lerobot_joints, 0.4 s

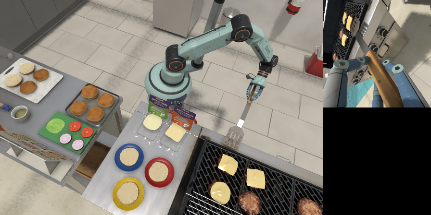R joints -70 45 90 133 -78 143, 315 390 97, 52 -55 -65, -45 48 -76, 13, tips 0 -28 145, 4 7 146, -5 6 146. Torso joints 317. Base. Camera 790 -442 1121, -49 24 -84, 35 93 5
{"j1.pos": -70.0, "j2.pos": 44.9, "j3.pos": 90.1, "j4.pos": 132.5, "j5.pos": -78.2, "j6.pos": 143.0, "grip.pos": 9, "thumb_x.pos": 0.0, "thumb_y.pos": -27.8, "thumb_z.pos": 144.7, "index_x.pos": 4.0, "index_y.pos": 6.5, "index_z.pos": 146.5, "middle_x.pos": -4.9, "middle_y.pos": 6.1, "middle_z.pos": 146.3, "t1.pos": 317.3, "forward.pos": 0.0, "left.pos": 0.0, "turn_left.pos": 0.0}

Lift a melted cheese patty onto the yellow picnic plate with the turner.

{"j1.pos": -70.0, "j2.pos": 44.9, "j3.pos": 90.1, "j4.pos": 132.5, "j5.pos": -78.3, "j6.pos": 143.0, "grip.pos": 31, "thumb_x.pos": 0.0, "thumb_y.pos": -14.8, "thumb_z.pos": 140.6, "index_x.pos": -35.1, "index_y.pos": -12.4, "index_z.pos": 104.5, "middle_x.pos": 36.0, "middle_y.pos": -16.0, "middle_z.pos": 98.3, "t1.pos": 317.4, "forward.pos": -0.1, "left.pos": -0.1, "turn_left.pos": 0.0}
